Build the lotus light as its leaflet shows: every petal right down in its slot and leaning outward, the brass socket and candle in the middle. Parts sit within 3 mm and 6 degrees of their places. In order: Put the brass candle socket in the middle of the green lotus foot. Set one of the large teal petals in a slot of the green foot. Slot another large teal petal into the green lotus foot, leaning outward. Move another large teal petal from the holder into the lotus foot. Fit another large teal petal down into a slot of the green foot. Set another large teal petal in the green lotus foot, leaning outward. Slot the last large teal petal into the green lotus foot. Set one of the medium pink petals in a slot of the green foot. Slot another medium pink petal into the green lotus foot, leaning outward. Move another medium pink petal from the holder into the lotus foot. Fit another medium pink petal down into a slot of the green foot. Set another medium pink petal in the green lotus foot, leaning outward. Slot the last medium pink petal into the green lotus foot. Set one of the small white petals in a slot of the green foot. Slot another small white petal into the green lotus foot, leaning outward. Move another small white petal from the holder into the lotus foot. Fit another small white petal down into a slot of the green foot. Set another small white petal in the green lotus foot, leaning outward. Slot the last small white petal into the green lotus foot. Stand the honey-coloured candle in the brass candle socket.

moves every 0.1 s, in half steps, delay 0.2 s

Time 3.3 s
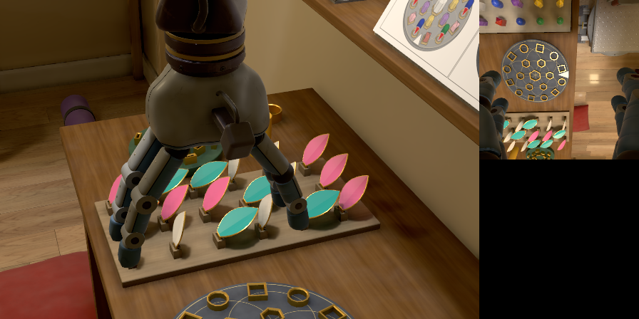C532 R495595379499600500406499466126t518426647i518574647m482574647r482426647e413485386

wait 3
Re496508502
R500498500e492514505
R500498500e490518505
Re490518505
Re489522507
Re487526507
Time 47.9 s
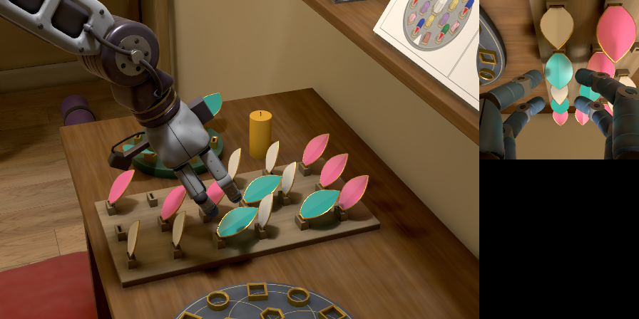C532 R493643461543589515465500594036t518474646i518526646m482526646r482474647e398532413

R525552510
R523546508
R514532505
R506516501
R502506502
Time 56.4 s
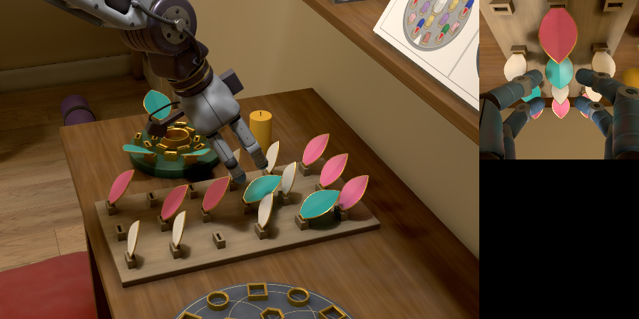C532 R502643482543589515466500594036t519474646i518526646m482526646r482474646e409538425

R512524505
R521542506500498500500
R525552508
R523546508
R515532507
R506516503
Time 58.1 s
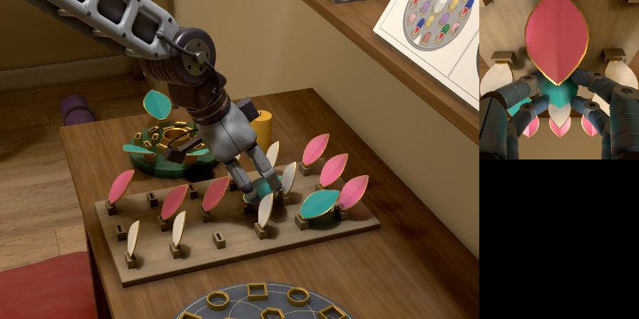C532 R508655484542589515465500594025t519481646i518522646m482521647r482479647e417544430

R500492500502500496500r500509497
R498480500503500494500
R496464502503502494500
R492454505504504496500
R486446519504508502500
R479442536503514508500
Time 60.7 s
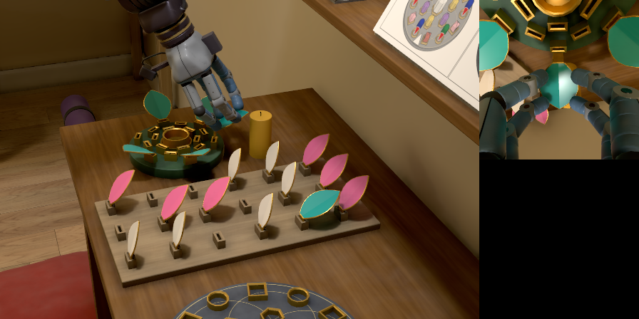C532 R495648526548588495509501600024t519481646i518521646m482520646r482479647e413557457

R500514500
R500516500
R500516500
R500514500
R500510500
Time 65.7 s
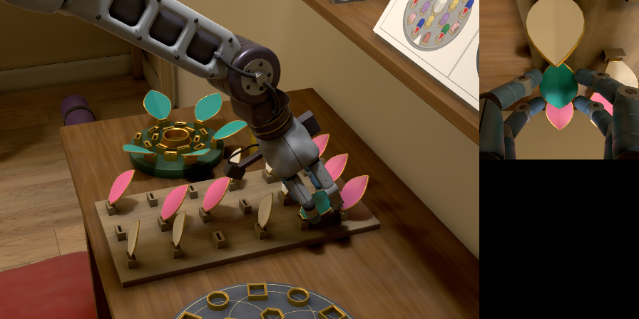C532 R529655474542589516465500594036t519474647i518526646m482526647r482474647e429550427

Rt499500500i500496500m500495500r500505500
Ri500495500m500495500r500505500
Rt500499499i500499500m500495500r500505500
R500502500500500498500t500505499i500496499m500496499r500503499
Rt500509498i500491497m500491497r500509497
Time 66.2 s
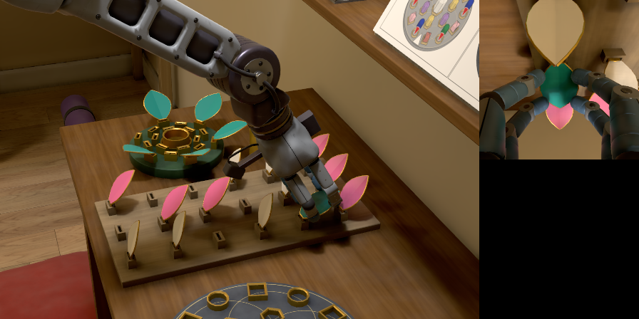C532 R529655474542589516465500594029t518477647i518522647m482521647r482479647e429550427

R500500500m500491496
R500492500502500498500
R498480500503502494500
R494466501506506495500
R488458503508512501500
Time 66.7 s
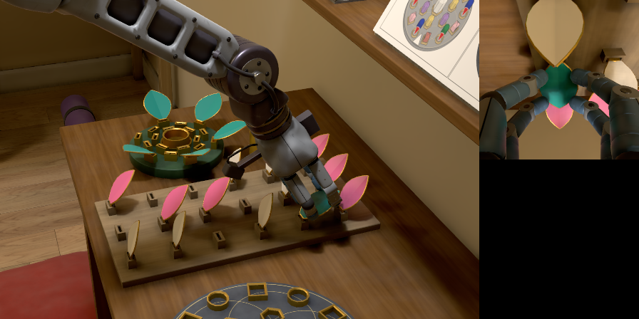C532 R528655474543589516465500594024t518481646i518521646m482520647r482479647e428550427

R477458510513528511500
R467460517518546521500
R456462524523562528500
R449464531525572534500
R443468535525578536500
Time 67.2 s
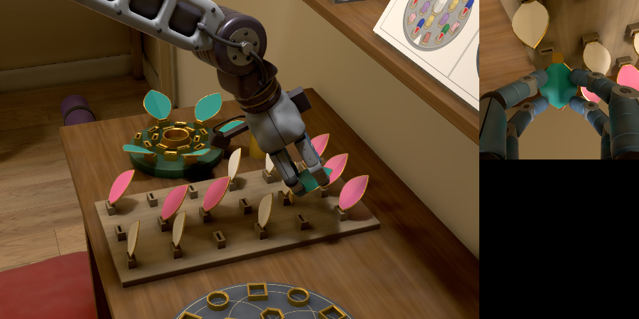C532 R524644476542589516486490598024t518480647i518520646m482520646r482479647e422546426

R443476539523580536500
R444482543519580536500
R442488545515582535500
R440492547511582535500
R440496547507582534500
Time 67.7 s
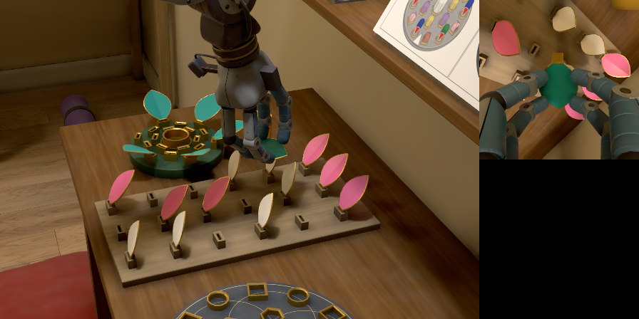C532 R508637485522597512557478579024t518480647i518520646m482520646r482479647e419545429

R440500549505584534500
R440502551501584534500
R440504551497582532500
R440506553495582533500
R440508553491582531500
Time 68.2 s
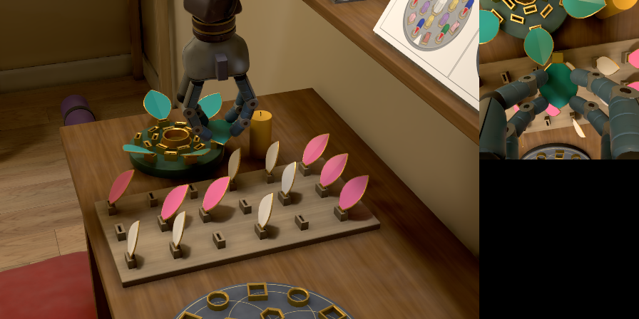C532 R493636497501600509597497522024t518480647i518520646m482520646r482479647e420548436

R440510553487582531500
R438510554483582532500
R440510551479582530500
R440512553475580530500
R440514553473578531500
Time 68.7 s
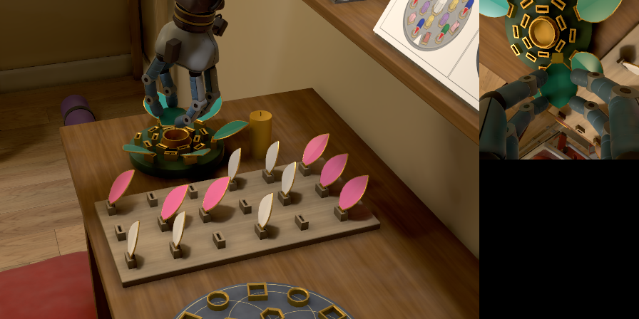C532 R474638512477597506579523442024t518480647i518520646m482520646r482479647e421554445

R442516551470576529500
R446518549468572527500
R454524542470560523500
R463528535476546518500
R478526522485530513500
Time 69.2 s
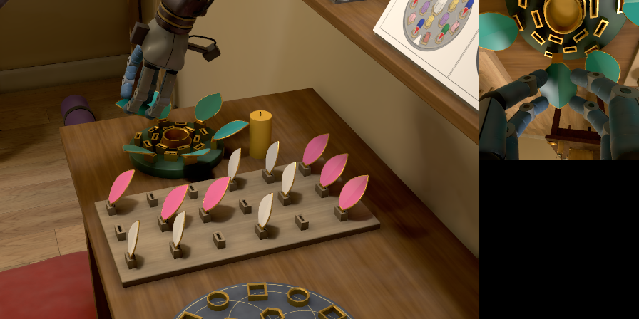C532 R458641525456590504516513402024t518480647i518520646m482520646r482479647e423562454

R489524509493516507500
R496512502496506502500
hold
hold
hold
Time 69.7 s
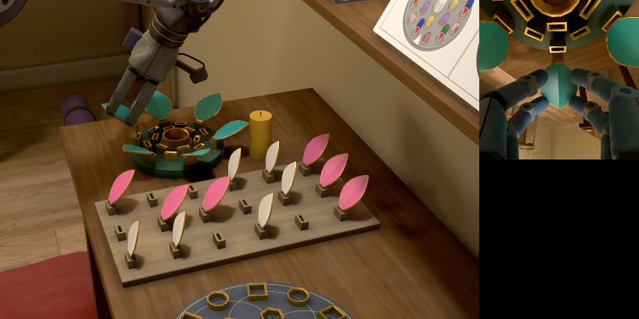C532 R452647530449586504491499400024t518480647i518520646m482520646r482479647e424566459

R500502500502500498500
R500502498504502496500
R500500498504502496500
R500500498502502496500
R500506498
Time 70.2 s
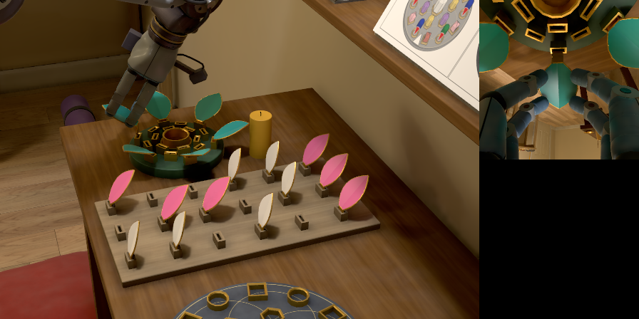C532 R452648530451587505490500400024t518480647i518520646m482520646r482479647e423565458

R500510498
R500514500
R500516502
R500518500
R500516500
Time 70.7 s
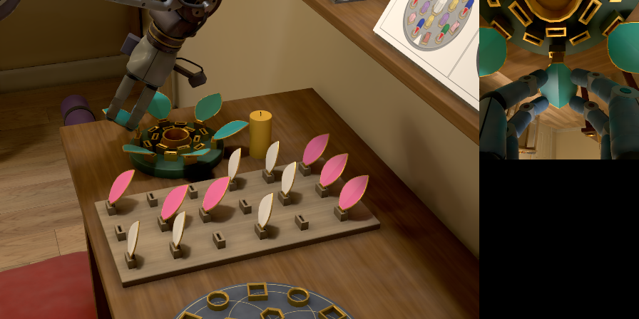C532 R452650530452587506490501401024t518480647i518520646m482520646r482479647e423564458

hold
R500502500
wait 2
Rt500505498
Rt500502499i500495499m500496499r500506498
Rt500497500i500501500m500502500r500500499
Rt500494500i500505500m500506500r500496499
Rt500494500i500506500m500507500r500495499
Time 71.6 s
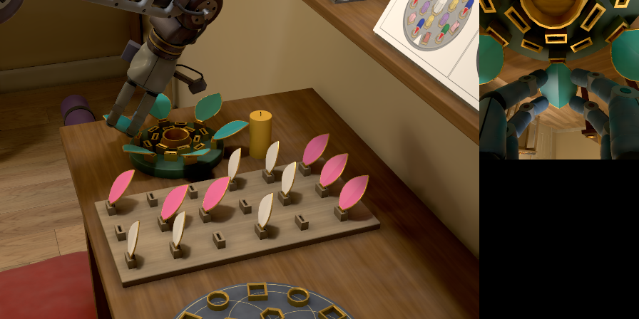C532 R452652530452587506490501401024t519480646i518520646m482520646r482479647e423565458

Rr500495500
hold
Rr500499500
hold
R506490499
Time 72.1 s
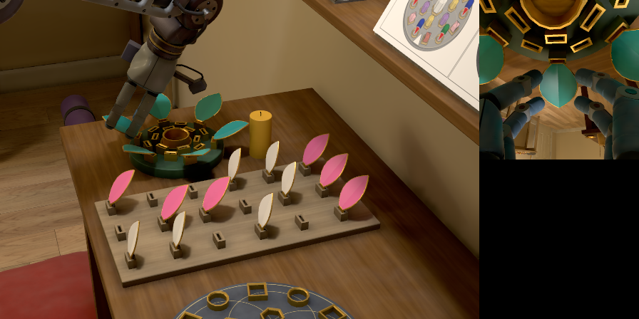C532 R452652530452587506490501401036t519474646i518526646m482526646r482474646e423565458

R512480499
R520470494504496498500
R525466492508490495500
R535468483513474489500
R544478476521458482500
R553484465528442475500
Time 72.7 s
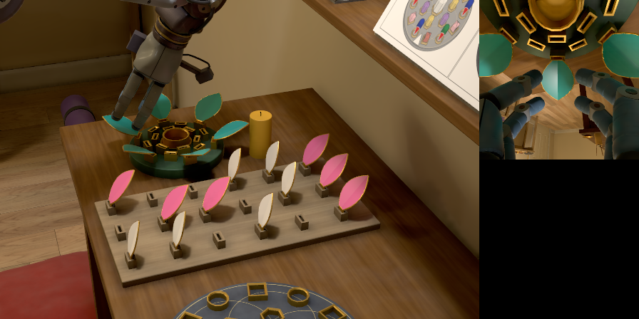C532 R456647529453588507493504400036t519474646i518526646m482527646r482474646e424564457

R559486461530430471500
R561486458529424469500
R561488458527420469500
R560488457523418468500
R562492456519418466500
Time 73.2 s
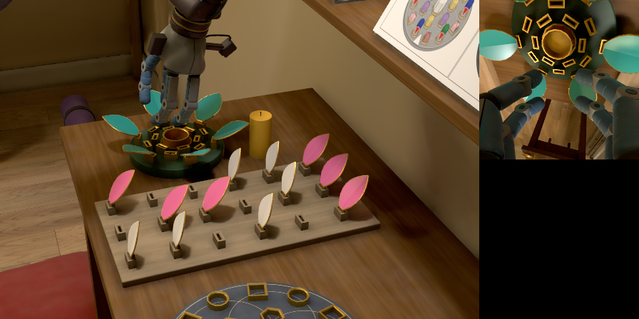C532 R471642520469595508547523415036t518474646i518526646m482527646r482474646e424560450

R562490456515418467500
R562492454511416467500
R562492456509416465500
R562496456505416465500
R562494454501416466500
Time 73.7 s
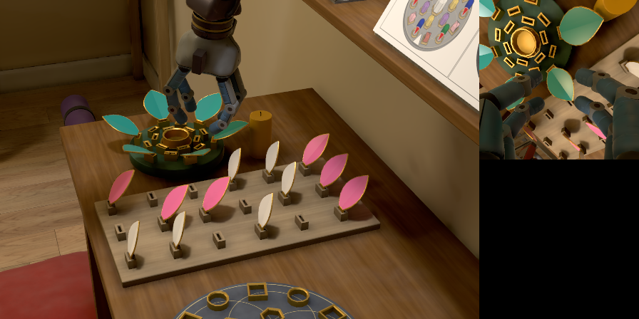C532 R488640509490599510596512476036t519474646i518526646m482527646r482474646e424554443

R564496454497416466500
R564496454493416464500
R562498454489418465500
R562496454487418465500
R562500454483418465500
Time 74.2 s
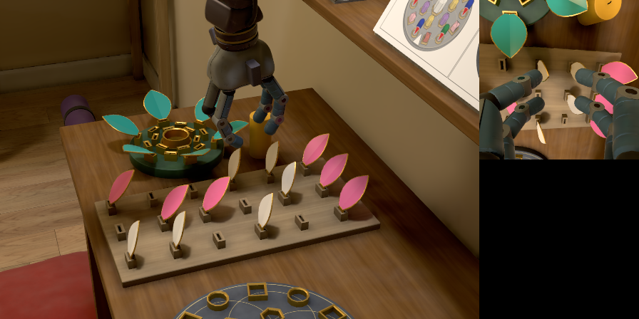C532 R506639498512598513585483551036t519474646i518526646m482527646r482474646e424551436

R562500454479420466500
R562502456477420464500
R562504456475422464500
R561506458473428466500
R555510467473438472500
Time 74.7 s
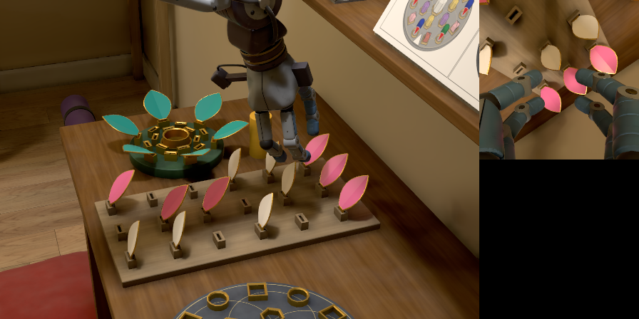C532 R523638486532593515520478595036t519474646i518526646m482527646r482474646e425549430

R546516474478452476500
R533520485485470485500
R522518494493486493500
R510510499498494496500
hold
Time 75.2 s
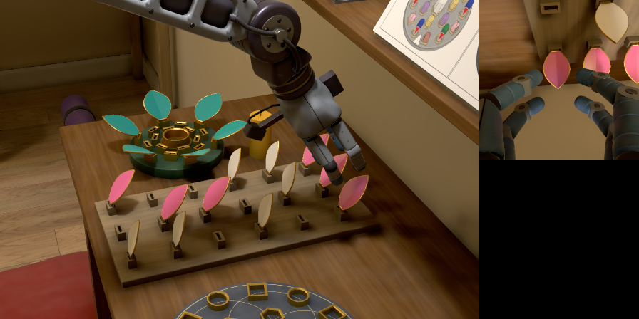C532 R537642478545588517468498595036t519474646i518526646m482527646r482474646e430551427

hold
R500500502
R500502502t500497500i500502500m500502500r500498500
R504510502i500503500
R510518503m500502500r500498500
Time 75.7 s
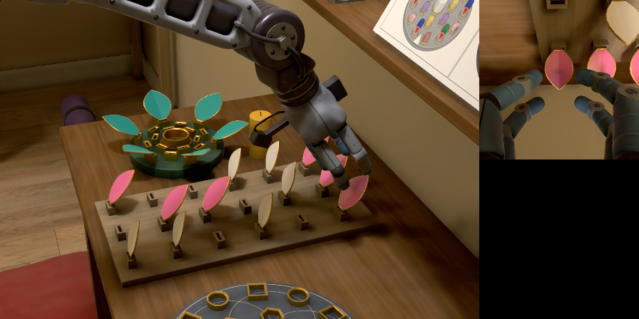C532 R538643478546587517465500594036t518474646i518526646m482527646r482474646e431552427

R519532506
R523542508
R521538508
R514526505
R506512503
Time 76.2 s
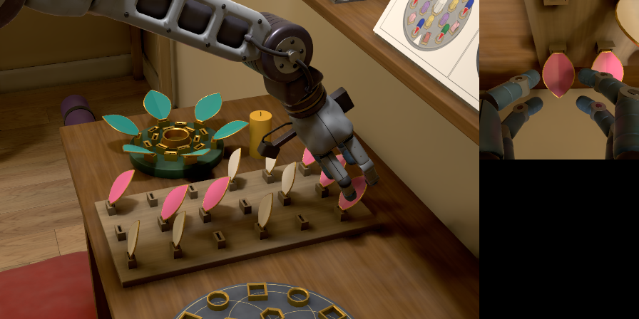C532 R542649479546587517465500594042t519471646i518529647m482529646r482471646e435556429

hold
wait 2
Rt500503500i500497500m500497500r500503500
Rt500506500i500493500m500493500r500506500
Rt500509500i500490500m500490500r500509500
Rt500511500i500489500m500489500r500511500
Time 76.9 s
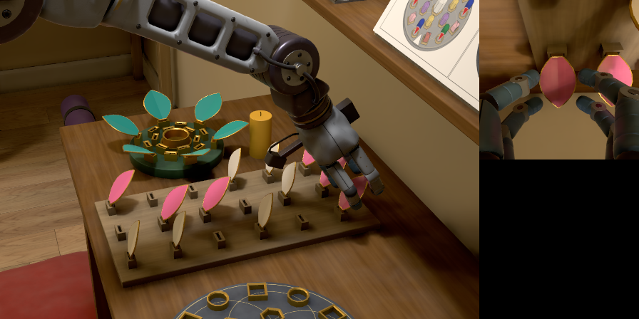C532 R544653480546587517465500594041t518472646i518529647m482528646r482472646e437558430

Rt500502500i500497500m500498500r500502500
R502502500t500505498i500492497m500494498r500506498
R502500500500500498500t500504498i500492497m500495498r500505498
R498494498501500494500
R496484496503500490500
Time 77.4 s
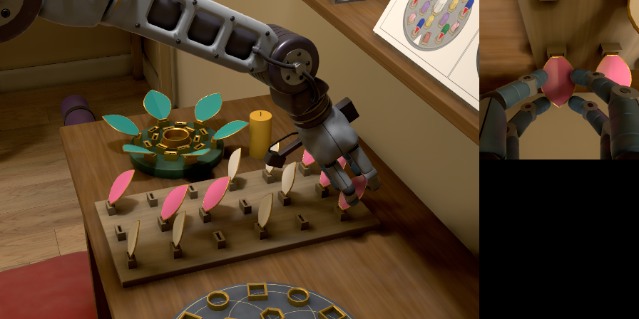C532 R543652480546587517465500594025t519480646i518521647m482518646r482481646e437558430

R492474497505500484500t500504499i500493498m500499500r500501500
R486468503505498486500t500503499
R481460514501494492500
R475456532496486498500i500494499r500501500
R463452554490476503500
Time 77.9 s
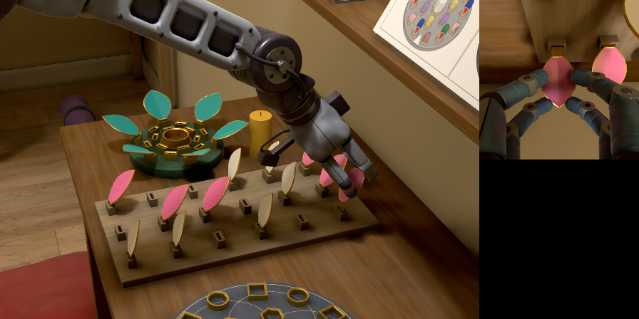C532 R542647480554582520465500594025t519480646i518521646m482515645r482484645e432553428

R450452569488468505500
R441452582488462505500
R431460586490458505500
R423468585493456507500
R417480584495456507500
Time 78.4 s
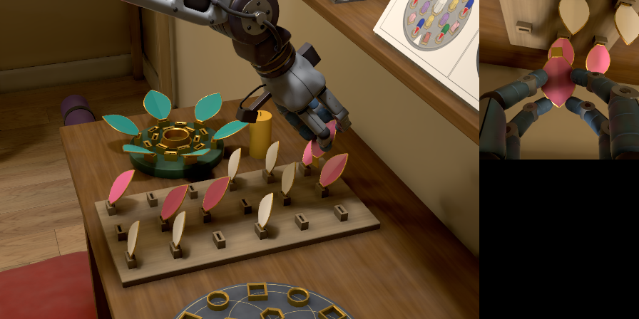C532 R531635495548584526444506583025t519480646i518521647m482515645r482484645e425549431

R415492582497456506500t500504499i500493498
R413504582499458506500i500492497m500498499r500502499
R413512580501458506500
R413518580505460506500i500493498m500499500
R413524580507460505500m500499500
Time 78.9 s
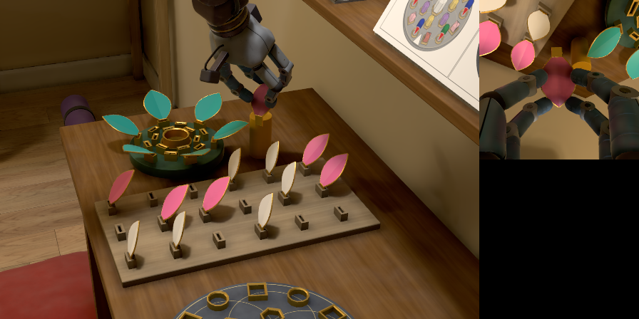C532 R510631515533587536418507558025t519480646i518521647m482515645r482484645e418547436

R415528578507462505500i500492498
R420530573508464503500
R431534564510470503500
R444538551508476501500
R463536533506484501500
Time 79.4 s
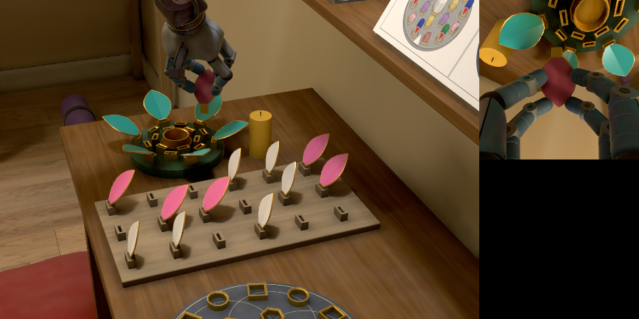C532 R484637538512586549403501522025t519480646i518521647m482514645r482484645e414549443

R481528516i500493498r500501500
R494518505t500503499i500494498m500501500
R498508500500498500500
R500502500500498500500r500501500
hold
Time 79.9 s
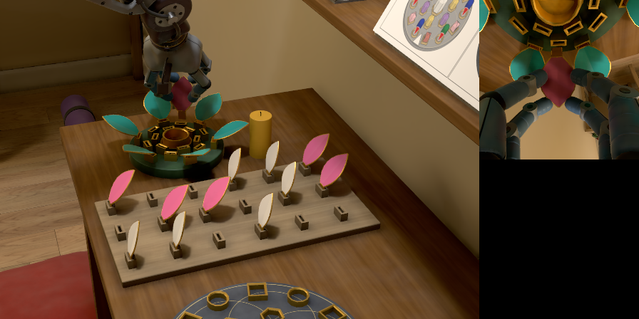C532 R475645545505584554401499510025t519480646i518521647m482514645r482484645e415551447

hold
R500500500498500502500
R500502500496498504500
R500506500
R500510500
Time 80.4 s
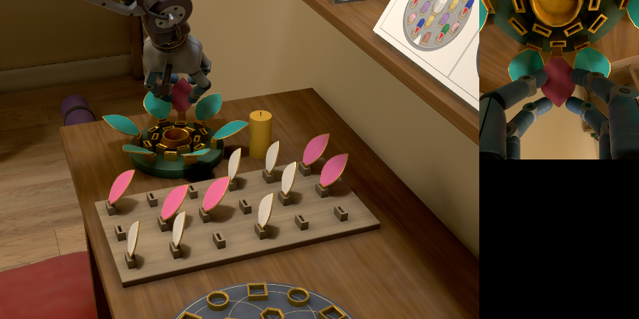C532 R475645546504584554400499509025t519480646i518521647m482515645r482484646e415552447

R500514500
R500516500
R500518500
R500514500
R500508500
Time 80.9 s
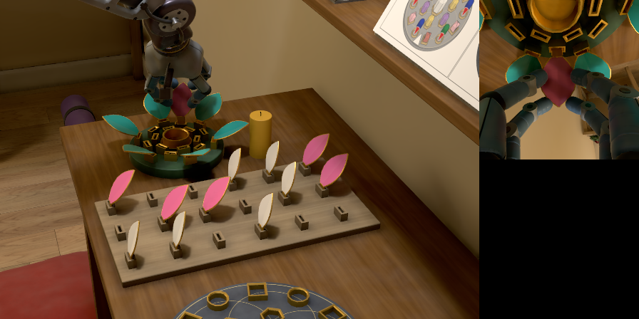C532 R475648545502585553400497508025t519480646i518521647m482515645r482484646e416553449

hold
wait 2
Rt500502499i500495498m500501500r500500499
Rt500498500i500501499m500506501r500495500
Rt500493500i500506500m500512501r500489501
Rt500491500i500508500m500513501r500488501
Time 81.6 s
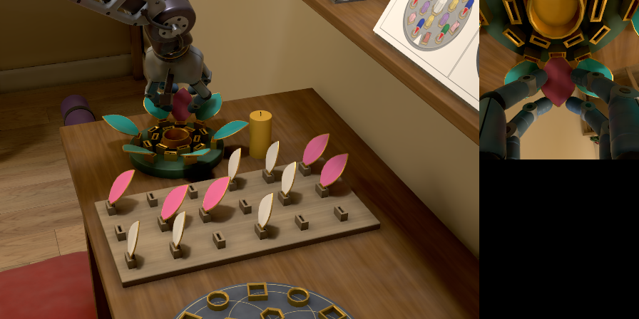C532 R475650545502585553400497508025t519480646i518521647m482516645r482483645e417553449

Rm500509501
Ri500504500
hold
hold
R500496498
R499488492
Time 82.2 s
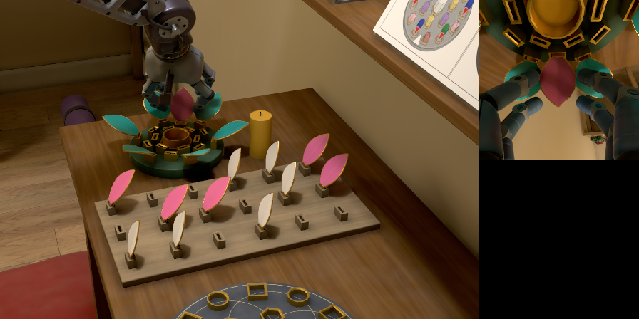C532 R475650545502585553400497509042t519471646i518528647m482529647r482471646e417553449

R501478484
R502470478498502502500
R511470471496508502500
R527474461496518502500
R548482452494528505500
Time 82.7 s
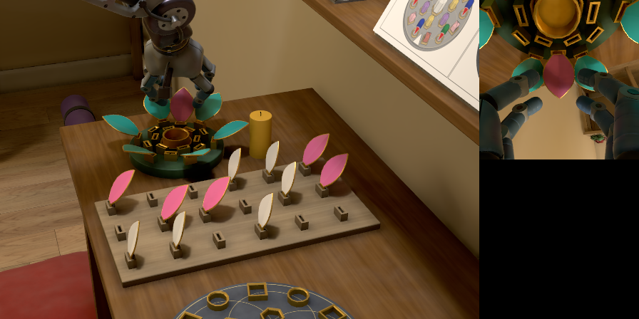C532 R475645542502585552401497510042t519471646i518529647m482529647r482471646e415551446

R565486440491538507500
R578488431490546505500
R584488426490550505500
R586490424492552503500
R586490424494554501500
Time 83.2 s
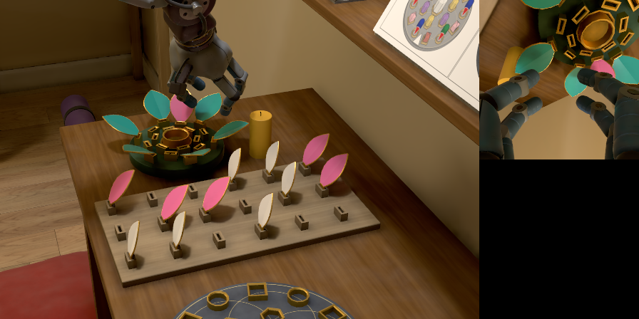C532 R492641527514589544409495541042t519471646i518529647m482529647r482471646e417549440

R585490422496554498500
R585492422498554496500
R584496424497552492500
R580502429499548490500
R571508440501542490500
